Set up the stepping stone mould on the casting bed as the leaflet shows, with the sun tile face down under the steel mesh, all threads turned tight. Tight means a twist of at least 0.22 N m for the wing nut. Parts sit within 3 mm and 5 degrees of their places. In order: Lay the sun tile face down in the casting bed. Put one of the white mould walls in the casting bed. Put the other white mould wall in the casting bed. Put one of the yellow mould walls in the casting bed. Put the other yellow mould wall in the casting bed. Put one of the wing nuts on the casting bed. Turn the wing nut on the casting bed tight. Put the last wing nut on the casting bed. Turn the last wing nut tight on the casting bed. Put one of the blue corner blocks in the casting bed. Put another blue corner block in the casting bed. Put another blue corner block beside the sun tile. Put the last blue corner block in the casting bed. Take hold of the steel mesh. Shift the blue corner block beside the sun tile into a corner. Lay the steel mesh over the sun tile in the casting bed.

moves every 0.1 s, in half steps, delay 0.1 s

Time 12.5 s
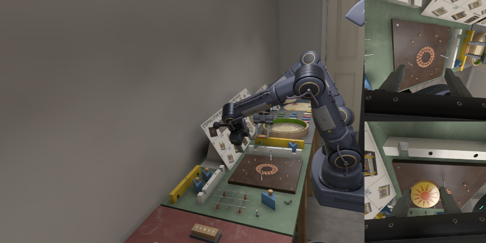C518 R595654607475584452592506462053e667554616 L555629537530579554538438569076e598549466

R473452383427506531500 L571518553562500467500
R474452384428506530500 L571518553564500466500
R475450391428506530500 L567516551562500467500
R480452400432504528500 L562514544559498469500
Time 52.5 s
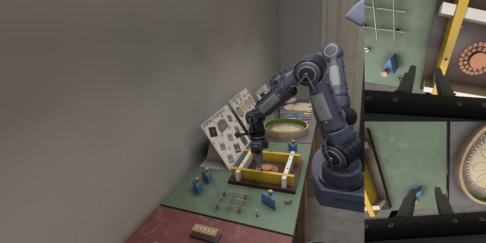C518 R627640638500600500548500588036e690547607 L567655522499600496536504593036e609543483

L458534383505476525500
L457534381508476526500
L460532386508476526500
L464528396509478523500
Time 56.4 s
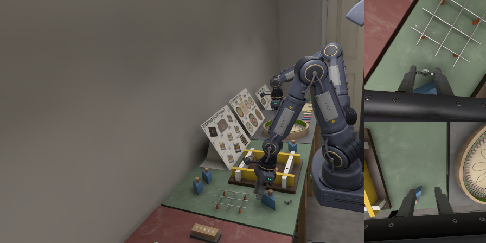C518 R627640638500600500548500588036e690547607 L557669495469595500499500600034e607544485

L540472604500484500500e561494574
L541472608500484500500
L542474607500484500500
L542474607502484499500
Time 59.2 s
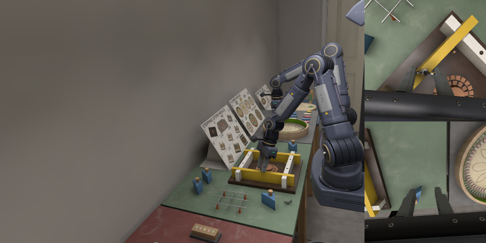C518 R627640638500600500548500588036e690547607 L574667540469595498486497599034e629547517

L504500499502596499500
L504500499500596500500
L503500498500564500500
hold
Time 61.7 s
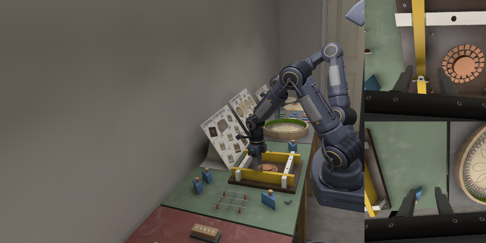C518 R627640638500600500548500588036e691547607 L572665547500600500558500582046e601549503

L540498516
L540500502
L539500486500498500500
L536500471500496500500
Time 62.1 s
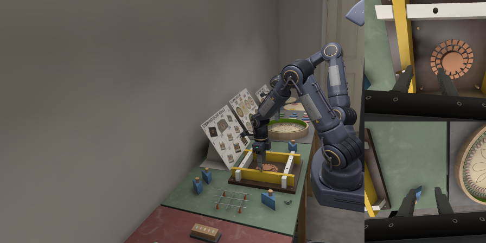C518 R627640638500600500548500588036e691547607 L579665550500600500558500582047e605548504

L520498462
L500498461
L480500470499496498500
L466500482
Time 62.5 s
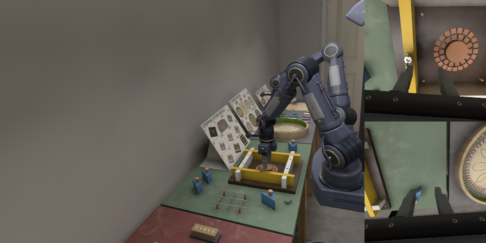C518 R627640638500600500548500588036e691547607 L582665544499600501557500582046e606546500

L460500501
L460500516500498500500
L468498532501498502500
L486500536501498502500
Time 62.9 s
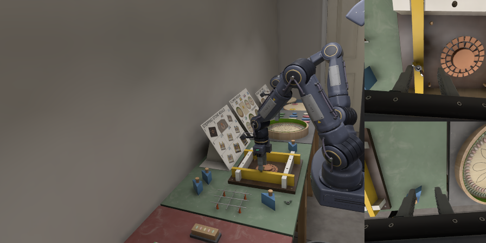C518 R627640638500600500548500588036e690547607 L575665544501600500555500584046e603548500

L510500532501498502500
L528498522501498502500
L539498507
L542498490502498499500
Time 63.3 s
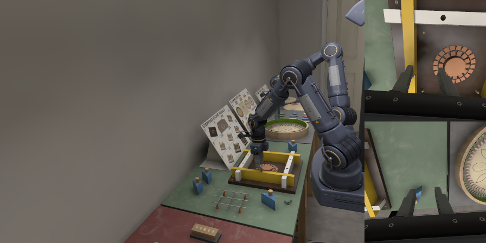C518 R627640638500600500548500588036e690547607 L575666550500600499553500585047e603549505

L535498473502496499500
L528500463
L507500461500496500500
L484500467
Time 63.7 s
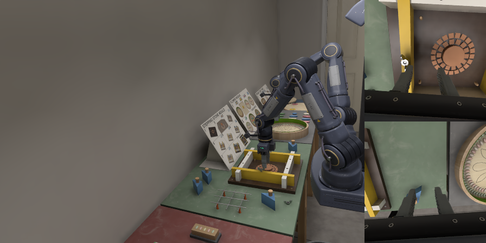C518 R627640638500600500548500588036e691547607 L583665546500600501552499585046e606546501

L468500478
L459500494497498499500
L460498513498496501500
L464498529
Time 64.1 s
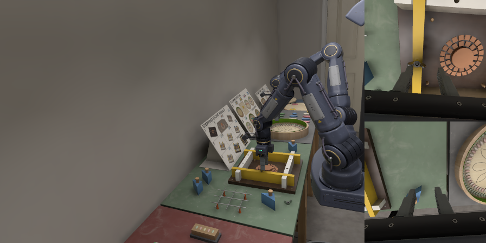C518 R627640638500600500548500588036e690547607 L577666543501600500550500586047e603548501

L481498535501498502500
L501498533
L523498523501498502500
L535498515
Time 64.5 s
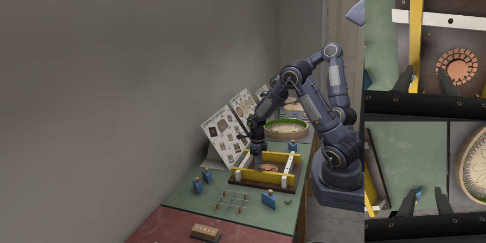C518 R627640638500600500548500588036e690547607 L574666549500600500549500587047e603549505

L528500505
hold
L505500497501498497500
hold
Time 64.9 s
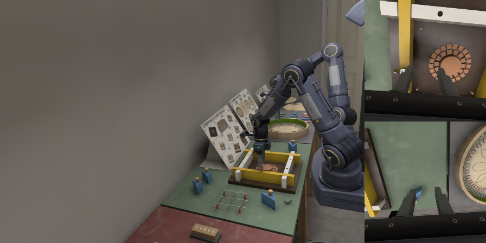C518 R627640638500600500548500588036e691547607 L578666551499600500548500587047e604548506

hold
L520500486
L533500474500498500500
L529500465
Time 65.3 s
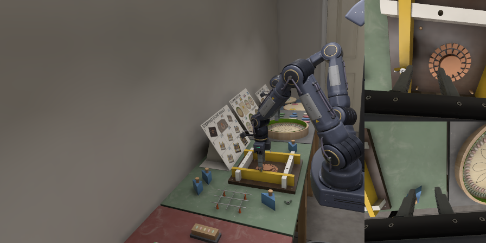C518 R627641638500600500548500588036e691547607 L579666550500600500548500588047e605548505

L512498460
L489498466499496498500
L473500475
L462500490500496500500
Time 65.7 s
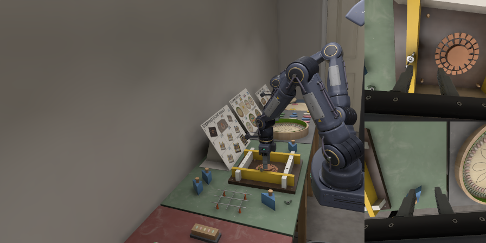C518 R627640638500600500548500588036e691547607 L581666544500600500546500589046e606546500

L457500505
L461500524500498500500
L475500534500498500500
L498498533501498502500
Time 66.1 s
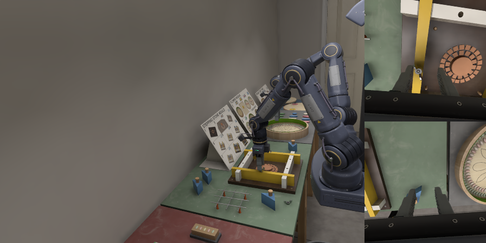C518 R627640638500600500548500588036e690547607 L574666545501600500545500589047e602548502

L518498526501498502500
L536498517501498502500
L544498501500498500500
L542498483500498500500
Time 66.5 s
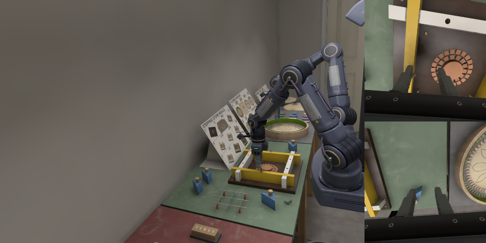C518 R627640638500600500548500588036e691547607 L577666551499600500543500590047e605548506

L537498469
L517498461500496500500
L497500463
L476500473499496498500
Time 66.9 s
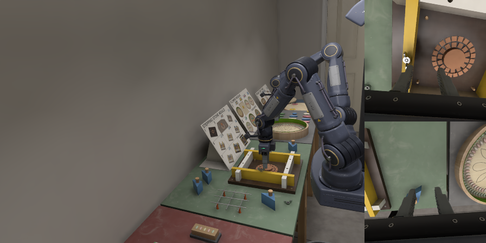C518 R627640638500600500548500588036e691547607 L582666546499600500542500591046e607546503

L463500485
L458500502
L460500520500498500500
L473500531501496502500
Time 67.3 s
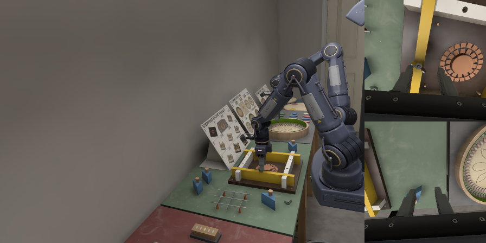C518 R627640638500600500548500588036e690547607 L575666544501600500540500592046e603548503

L492500535
L515498529501498502500
L531498520
L541498503500498500500
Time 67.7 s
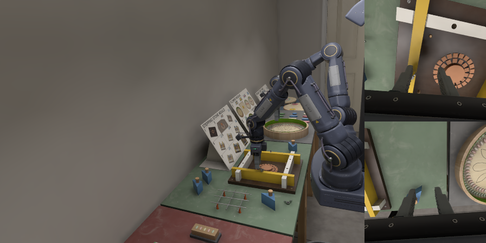C518 R627640638500600500548500588036e690547607 L573666550500600500539500592047e603549506

L543498488
L538498474502496499500
L524500464
L499500464
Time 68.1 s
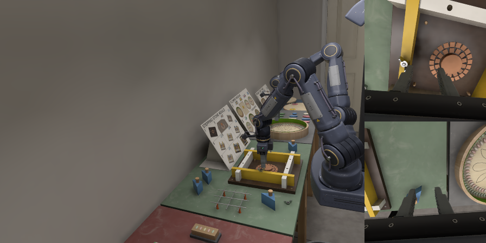C518 R627640638500600500548500588036e691547607 L581666548499600501537499593046e607547503

L481500469499498498500
L465500481497496499500
L458500495
L459500514500498500500
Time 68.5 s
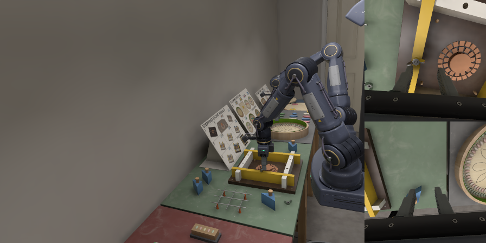C518 R627640638500600500548500588036e691547607 L577666543500600500535500594046e604547502

L469498526500498500500
L485498520
L498498504
L511498473501500502500
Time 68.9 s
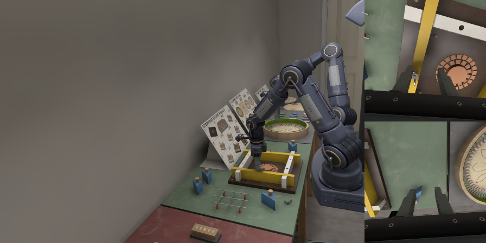C518 R627640638500600500548500588036e690547607 L572666547501600500534500594047e602549504

L519498453
L515498463
L506500484
hold
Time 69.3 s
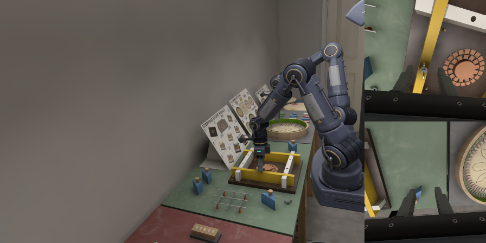C518 R627640638500600500548500588036e690547607 L574666541500600500534500594046e604547500

hold
L501500497500494500500
L501502497500490500460
L501502497500492500460
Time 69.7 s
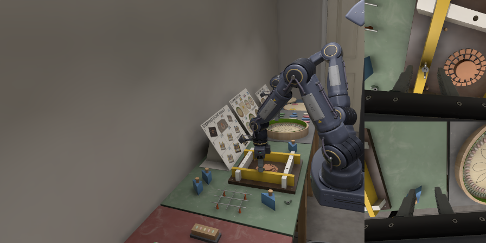C518 R627640638500600500548500588036e690547607 L574666540500600500533500595046e604547500

L500500500500496500460
hold
L502498499500500500460
L502498496500500500471
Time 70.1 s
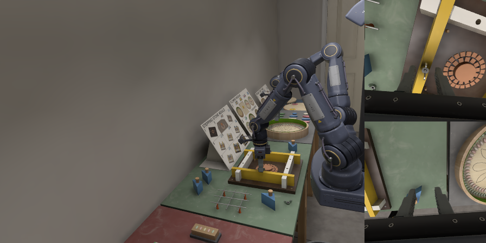C518 R627640638500600500548500588036e690547607 L574667541500600500529500596029e604547501

hold
L501500497
L501500497500506500500
L501500497500538500500
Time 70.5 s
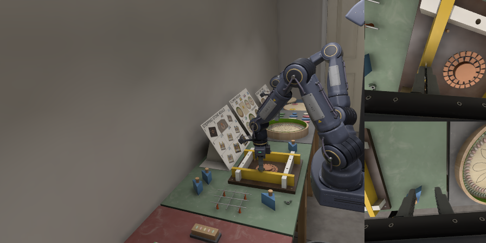C518 R627640638500600500548500588036e691547607 L574666540500600500529500596002e604547501

L501500497500570500500
L501500497500586500500
L501500497500590500500
L501500497500588500500
